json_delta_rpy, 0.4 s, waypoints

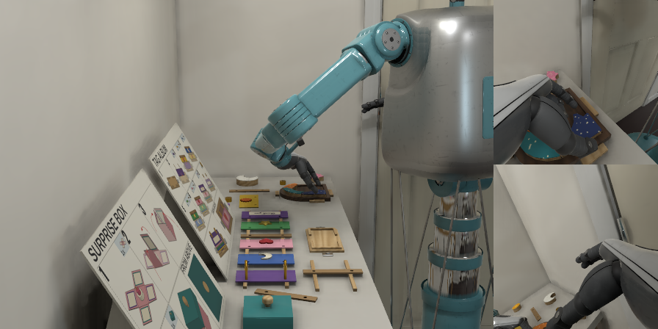R 332 41 228, 11 93 -35, 97 -3 24, 96, tips 15 -12 123, 21 106 124, 4 106 125. L 295 274 40, -36 -49 -79, -80 60 -1, 41, tips 15 -9 124, 15 -84 125, 7 -44 73. Base. Camera -1290 1220 552, 88 -40 -24, -42 -91 -2

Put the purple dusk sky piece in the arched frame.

{"right": {"position": {"x": 0.1, "y": -0.1, "z": 0.3}}, "left": {"position": {"x": 4.2, "y": 22.3, "z": 44.0}, "rotation": {"roll": 1.5, "pitch": -1.4, "yaw": 13.3}, "grip": 0.30, "thumb": {"thumb_x": 0.0, "thumb_y": -11.0, "thumb_z": 0.0}, "index": {"index_x": 0.0, "index_y": 5.0, "index_z": 0.0}, "middle": {"middle_x": 0.0, "middle_y": 0.0, "middle_z": 0.3}}, "base": {"forward": -0.6, "left": -0.1, "turn_left": 0.0}}
